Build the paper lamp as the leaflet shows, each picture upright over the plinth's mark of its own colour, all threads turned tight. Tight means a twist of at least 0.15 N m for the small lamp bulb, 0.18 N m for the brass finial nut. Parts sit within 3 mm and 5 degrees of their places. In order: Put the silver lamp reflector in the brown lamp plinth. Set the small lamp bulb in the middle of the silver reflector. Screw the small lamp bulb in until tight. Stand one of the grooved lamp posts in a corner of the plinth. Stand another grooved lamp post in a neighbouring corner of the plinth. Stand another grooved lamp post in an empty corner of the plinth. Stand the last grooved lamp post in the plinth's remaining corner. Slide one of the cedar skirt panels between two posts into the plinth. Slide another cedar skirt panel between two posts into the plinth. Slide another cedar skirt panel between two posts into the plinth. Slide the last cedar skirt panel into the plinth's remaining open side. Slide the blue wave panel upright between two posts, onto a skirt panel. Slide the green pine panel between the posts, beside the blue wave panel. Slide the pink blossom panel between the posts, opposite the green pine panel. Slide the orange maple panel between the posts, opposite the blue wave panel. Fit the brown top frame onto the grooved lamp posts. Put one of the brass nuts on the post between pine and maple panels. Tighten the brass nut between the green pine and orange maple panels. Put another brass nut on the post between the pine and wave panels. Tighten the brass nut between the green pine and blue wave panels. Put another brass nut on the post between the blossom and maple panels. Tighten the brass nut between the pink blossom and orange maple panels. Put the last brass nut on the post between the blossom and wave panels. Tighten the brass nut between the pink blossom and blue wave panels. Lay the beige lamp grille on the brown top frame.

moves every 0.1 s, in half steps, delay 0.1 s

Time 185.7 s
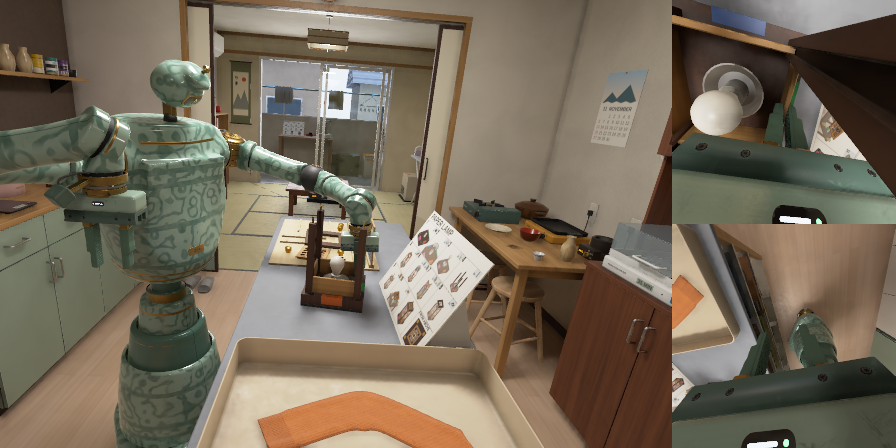C517 R408574396500600500400500495040e339536401 L526622511508600500599492490005e482562572

L500498500499500499515
hold
hold
L499500501
hold
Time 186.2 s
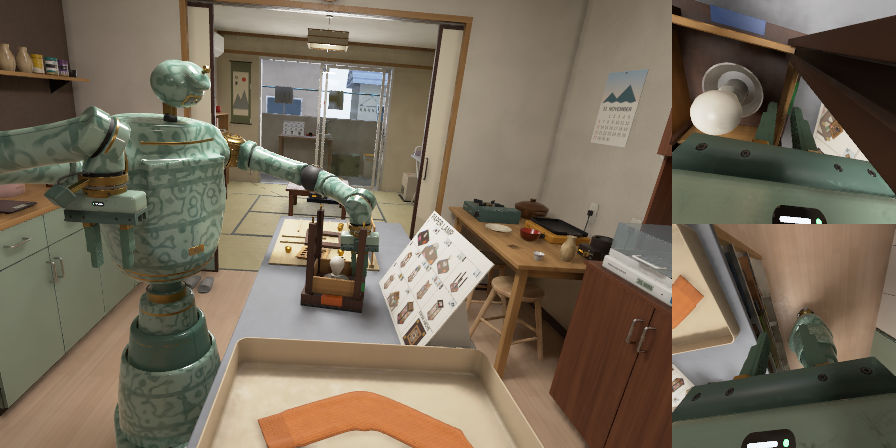C517 R408574396500600500400500495040e338536401 L526622511508600499599492490020e482562572

L501496501501500499500
L503486500
L500468500500500497500
L499446501
